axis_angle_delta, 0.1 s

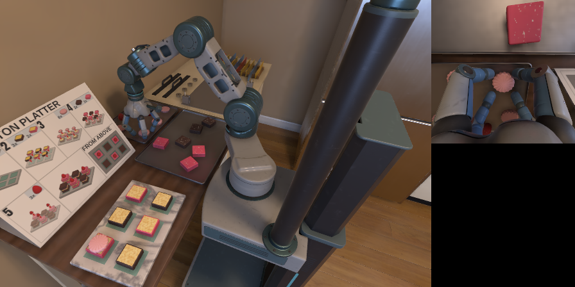R 561 -132 23, 0 0 -100, 71 70 0, 56, tips 0 -37 157, 37 0 157, 0 38 157, -37 0 157. Base. Camera 19 500 645, 24 -72 -66, -93 -36 5

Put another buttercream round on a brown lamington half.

position: 0.0 0.1 -0.1; rotation: -0.06 -1.00 0.05 0.1; gripper: 4.9; thumb: 0.0 0.4 0.0; index: -0.4 0.0 0.0; middle: 0.0 -0.4 0.0; ring: 0.4 0.0 0.0
base: 0.0 0.0 0.0
